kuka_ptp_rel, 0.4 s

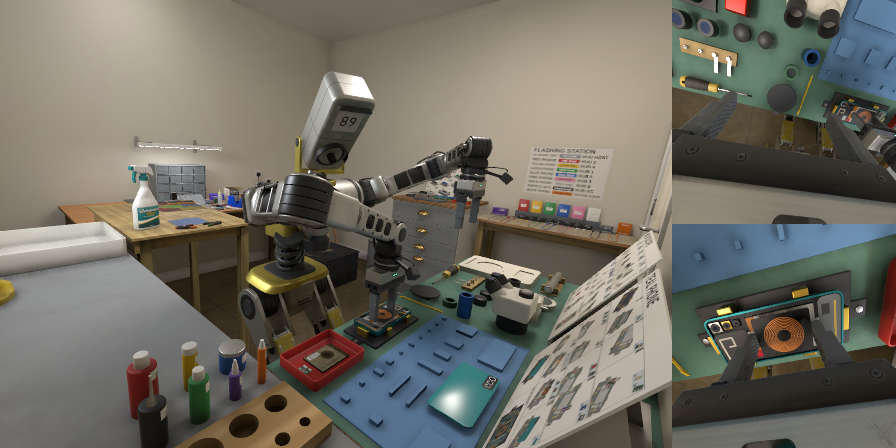R joints 104 25 -111 119 -86 70 -87, 336 -57 43, 0 0 -100, -4 -100 0, 66. L joints 124 49 -100 99 -66 102 -129, 419 228 258, 0 0 -100, 0 -100 0, 110. Torso joints 335. Base. Camera 707 -707 430, -63 75 -22, 76 65 6

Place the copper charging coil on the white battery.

R: PTP_REL {A1 -0.53, A2 -0.15, A3 -0.39, A4 0.10, A5 -0.77, A6 -0.37, A7 0.40}
R: GRIP(64.2)
